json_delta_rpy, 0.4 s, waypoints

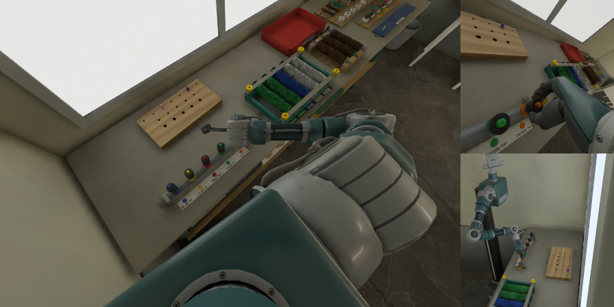R 396 -265 111, 1 -1 -100, 77 -64 1, 25, tips 14 27 124, 24 66 125, 6 66 126, -10 43 56, -22 42 51. Base. Head -34 66. Camera 101 -40 754, 33 -23 -91, -57 -82 0

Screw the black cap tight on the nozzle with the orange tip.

{"arm": {"position": {"x": -0.9, "y": 1.8, "z": 0.4}, "rotation": {"roll": -0.1, "pitch": 0.5, "yaw": -24.3}, "grip": 0.10, "thumb": {"thumb_x": 2.3, "thumb_y": 13.5, "thumb_z": -3.8}, "index": {"index_x": -1.1, "index_y": -6.2, "index_z": -1.8}, "middle": {"middle_x": -0.2, "middle_y": -7.4, "middle_z": -2.3}, "ring": {"ring_x": -0.2, "ring_y": 0.3, "ring_z": -0.1}, "little": {"little_x": 0.6, "little_y": -0.6, "little_z": -0.1}}, "base": {"forward": -0.1, "left": 0.0, "turn_left": 0.0}}
